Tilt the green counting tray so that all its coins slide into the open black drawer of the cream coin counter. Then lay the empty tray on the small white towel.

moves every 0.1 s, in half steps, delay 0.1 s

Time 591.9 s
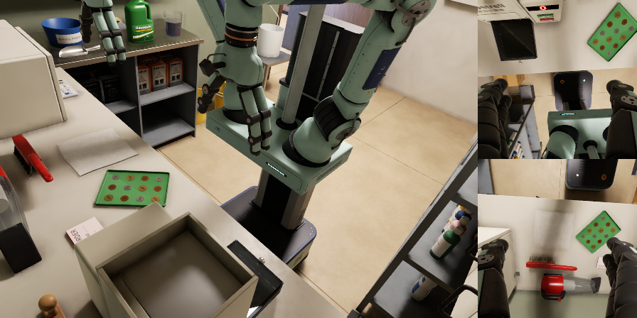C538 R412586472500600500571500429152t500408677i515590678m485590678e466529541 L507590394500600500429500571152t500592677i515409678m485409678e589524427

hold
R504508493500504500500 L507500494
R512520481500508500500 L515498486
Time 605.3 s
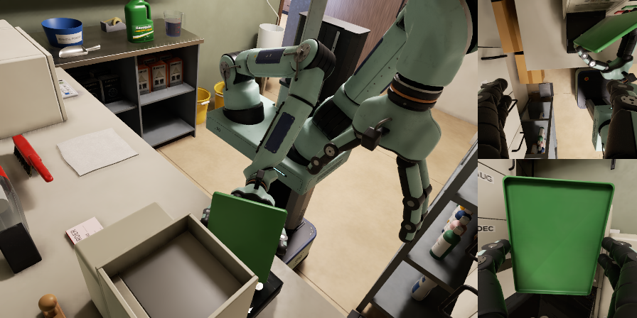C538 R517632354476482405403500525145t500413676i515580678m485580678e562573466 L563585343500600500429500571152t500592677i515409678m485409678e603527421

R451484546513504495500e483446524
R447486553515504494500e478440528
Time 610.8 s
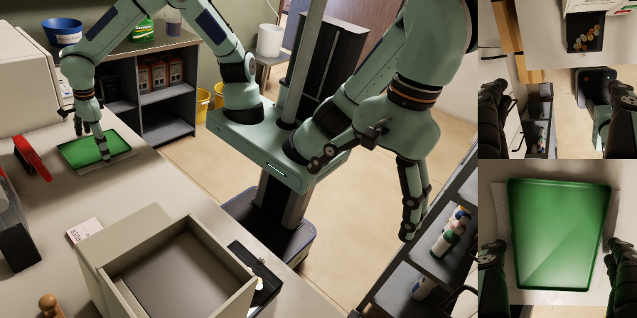C538 R397666465499600500432500573152t500407676i515591678m485592678e462544499 L563585343500600500429500571152t500592677i515409678m485409678e603527421

R520426514t500501500m500499500
R532412521
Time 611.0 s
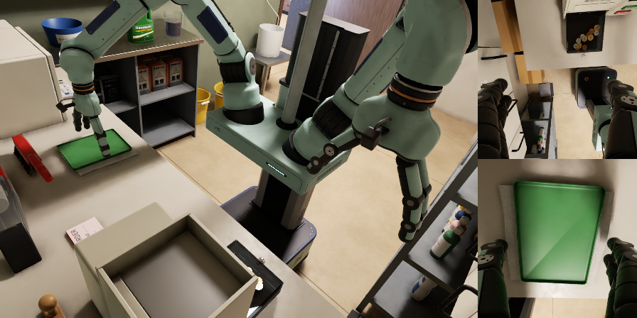C538 R398659466499600500432500573152t500408676i515591678m485591678e465540503 L563585343500600500429500571152t500592677i515409678m485409678e603527421

R539406526
R536416524501500498500
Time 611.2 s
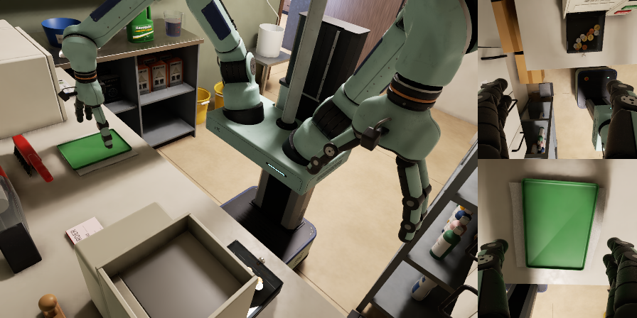C538 R402649468499600500432500573152t500408676i515591678m485590678e471534509 L563585343500600500429500571152t500592677i515409678m485409678e603527421

R531436519
R519460512
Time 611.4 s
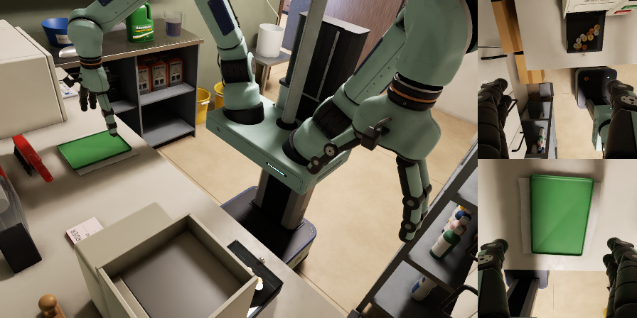C538 R406641471499600499432500573152t500408676i515591678m485590678e474530514 L563585343500600500429500571152t500592677i515409678m485409678e603527421

R510482506
hold
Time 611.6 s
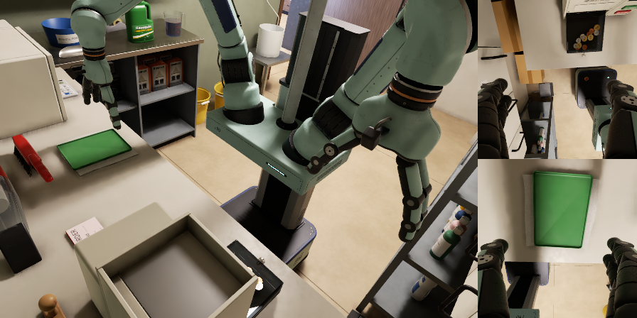C538 R407637472500600500432500573152t500408676i515591678m485590678e475529515 L563585343500600500429500571152t500592677i515409678m485409678e603527421

R500502500
hold
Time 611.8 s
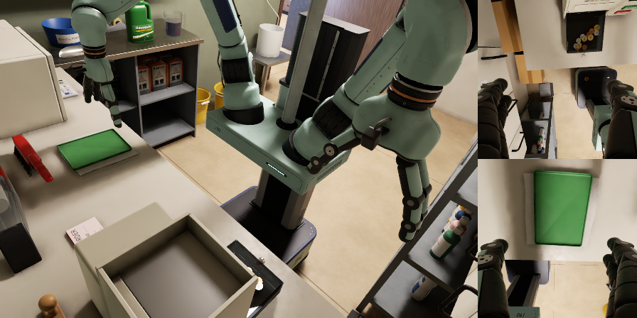C538 R407637472500600500432500573152t500408676i515591678m485590678e475529515 L563585343500600500429500571152t500592677i515409678m485409678e603527421

hold
hold
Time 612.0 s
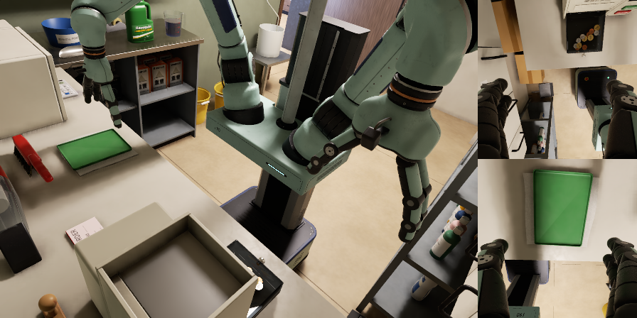C538 R407637472500600500432500573152t500408676i515591678m485590678e475529515 L563585343500600500429500571152t500592677i515409678m485409678e603527421

hold
hold
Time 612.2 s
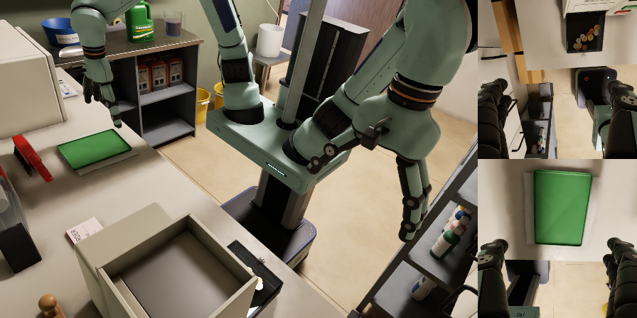C538 R407637472500600500432500573152t500408676i515591678m485590678e475529515 L563585343500600500429500571152t500592677i515409678m485409678e603527421

hold
hold
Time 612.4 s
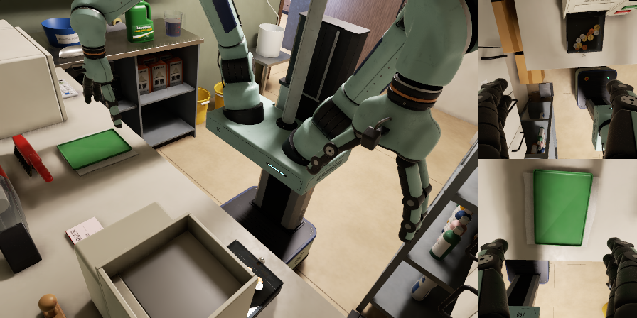C538 R407637472500600500432500573152t500408676i515591678m485590678e475529515 L563585343500600500429500571152t500592677i515409678m485409678e603527421

hold
hold
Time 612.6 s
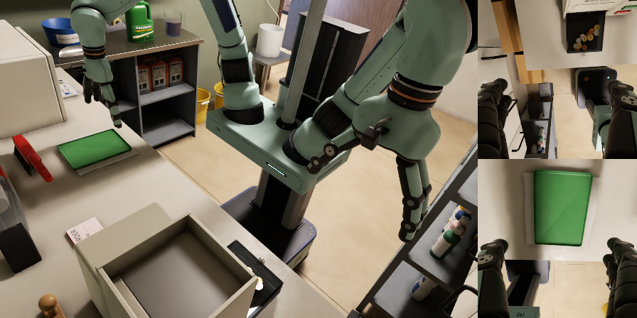C538 R407637472500600500432500573152t500408676i515591678m485590678e475529515 L563585343500600500429500571152t500592677i515409678m485409678e603527421

done
